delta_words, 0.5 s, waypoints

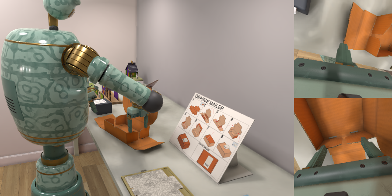R -33 577 1320, 1 100 1, 78 -1 62, 93. L -314 589 1591, 41 89 -18, 57 -41 -71, 0. Base. Camera 1456, 1 30 96, 100 -3 0

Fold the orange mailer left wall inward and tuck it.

R down 11 near 1 tipnear 1 tipleft 2 close 4 L right 2 down 42 tipnear 4 ccw 1 tipright 6 open 1
